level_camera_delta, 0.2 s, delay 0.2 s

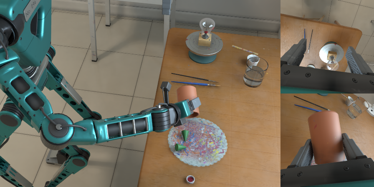R 162 961 846, 50 50 71, 80 -58 -15, 67. L 101 769 1166, 0 100 0, 17 0 99, 94. Camera 1039, 0 73 68, 100 0 0

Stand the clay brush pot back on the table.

R507480510472490483490 L500500500
